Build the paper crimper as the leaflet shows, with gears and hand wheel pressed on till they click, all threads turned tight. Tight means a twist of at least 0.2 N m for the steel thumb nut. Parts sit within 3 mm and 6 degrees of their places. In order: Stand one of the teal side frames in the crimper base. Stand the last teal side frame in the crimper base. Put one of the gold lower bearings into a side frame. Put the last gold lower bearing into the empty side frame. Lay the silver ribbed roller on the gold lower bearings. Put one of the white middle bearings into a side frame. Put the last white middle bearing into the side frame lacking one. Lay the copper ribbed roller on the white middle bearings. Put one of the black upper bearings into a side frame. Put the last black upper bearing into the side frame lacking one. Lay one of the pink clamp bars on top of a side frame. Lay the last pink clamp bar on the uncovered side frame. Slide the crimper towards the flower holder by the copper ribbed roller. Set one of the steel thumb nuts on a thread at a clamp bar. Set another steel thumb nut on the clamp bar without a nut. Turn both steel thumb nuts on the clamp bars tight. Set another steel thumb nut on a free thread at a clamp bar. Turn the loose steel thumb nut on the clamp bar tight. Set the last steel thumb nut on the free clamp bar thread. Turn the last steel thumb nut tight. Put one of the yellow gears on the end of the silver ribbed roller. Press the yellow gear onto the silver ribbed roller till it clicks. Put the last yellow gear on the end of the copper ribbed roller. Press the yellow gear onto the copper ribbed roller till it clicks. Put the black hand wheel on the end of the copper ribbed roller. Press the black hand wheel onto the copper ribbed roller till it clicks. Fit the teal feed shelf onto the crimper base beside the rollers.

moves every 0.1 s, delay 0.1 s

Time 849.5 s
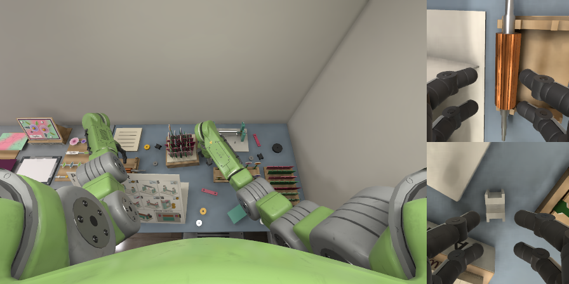C562 R491711339500600500555500417032t518476647i518524646m482524646r482477646e531636273 L382705324500593462500538593040t518528647i518472647m482472646r482528647e422620287 E500562

hold
R501500499
hold
R501500499
R501504500501499500500
R502509501501498500500
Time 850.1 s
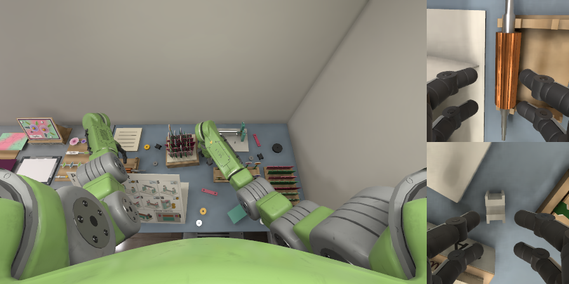C562 R491711339500600500555500417032t518476647i518524646m482524646r482477646e531636273 L382705324500593462500538593040t518528647i518472647m482472646r482528647e422620287 E500562

R502514501
R501515501
R501513499
R501509499
R501504499
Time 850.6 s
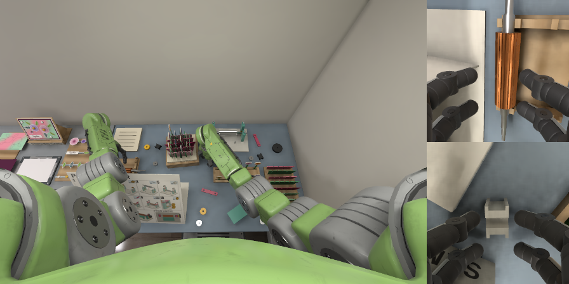C562 R492718339500600500557500418032t518476647i518524646m482524646r482477646e530636275 L382705324500593462500538593040t518528647i518472647m482472646r482528647e422620287 E500562

hold
hold
hold
Rt500510499i500491500
Rt500511500i500490501
Ri500490500
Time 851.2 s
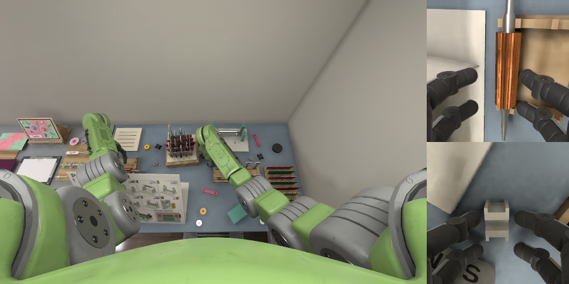C562 R492719339500600501557500418029t518478647i518523646m482524646r482477646e530636275 L382705324500593462500538593040t518528647i518472647m482472646r482528647e422620287 E500562

Rt500505500i500493500
Rt500507499i500490498
Rt500509498i500487498
Rt501512496i500486496
Rt501513495i500484495
Rt501515493i500482493
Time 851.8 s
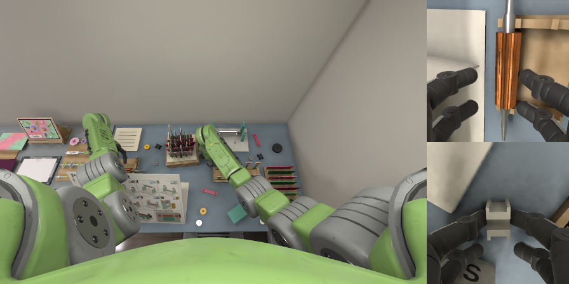C562 R492719340500600501557500418016t519485648i518517649m482524646r482477646e530636275 L382705324500593462500538593040t518528647i518472647m482472646r482528647e422620287 E500562

Rt500516492
hold
hold
R501491499
R501480499
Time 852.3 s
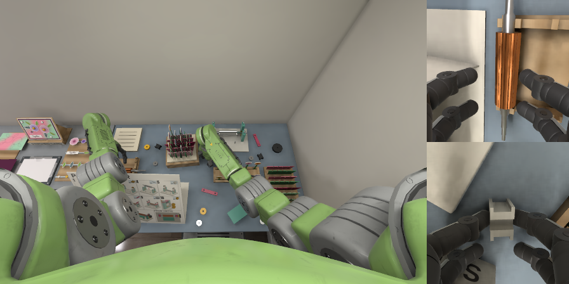C562 R492718339500600500557500418015t519488646i518519649m482524646r482477646e530636274 L382705324500593462500538593040t518528647i518472647m482472646r482528647e422620287 E500562

R500468500
R501460500500499500500
R504448503499498500500
R507441507499496500500
R512444513498493500500
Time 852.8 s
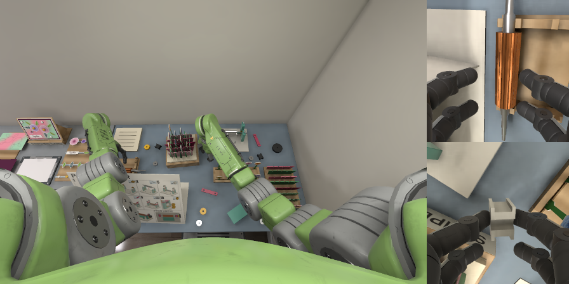C562 R493695341500600501559501419015t519488646i518519649m482524646r482477646e532634273 L382705324500593462500538593040t518528647i518472647m482472646r482528647e422620287 E500562

R518454521497490500500
R527471532496483500500
R536486541496475500500
R544496543497467500500
R549500541499462500500
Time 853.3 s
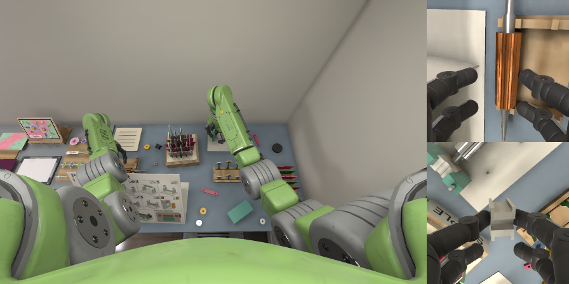C562 R506682356500600495581497441015t519488646i518519649m482524646r482477646e532626285 L382705324500593462500538593040t518528647i518472647m482472646r482528647e422620287 E500562

R553504533501463499500
R555506525503468498500
R549510516504475498500
R540514510504482498500
R528517506503488498500
